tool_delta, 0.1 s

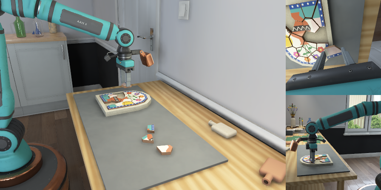R -88 350 1032, 0 100 0, -49 0 87, 50. Camera 1204, 0 38 93, 100 0 0

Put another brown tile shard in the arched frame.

R517491500500500450496
